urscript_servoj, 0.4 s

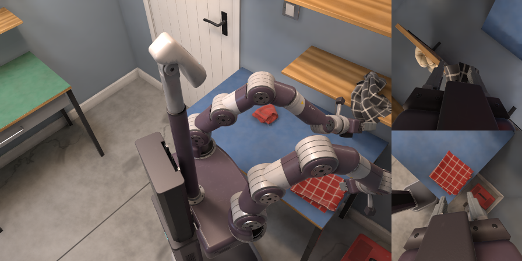R joints 21 16 19 99 38 51 -122, 462 -232 1002, 20 43 -88, 96 -29 8, 50. L joints -33 41 -5 97 -122 29 -6, 638 -79 1074, 90 -10 -42, -15 83 -53, 58. Torso joints 678. Base. Camera -210 -591 2066, 21 62 -76, 90 -42 -9
servoj([0.3722, 0.2836, 0.3264, 1.7353, 0.6661, 0.8824, -2.1259]) # right
rq_move(119) # right
servoj([-0.5767, 0.7182, -0.0889, 1.6983, -2.1342, 0.5018, -0.1121]) # left
rq_move(98) # left
set_torso([0.678])
set_base([0.000, 0.000, 0.0000])

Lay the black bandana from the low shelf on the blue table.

servoj([-0.5663, 0.7489, -0.0925, 1.6599, -2.1323, 0.4900, -0.1228]) # left
set_base([0.000, 0.000, 0.0003])
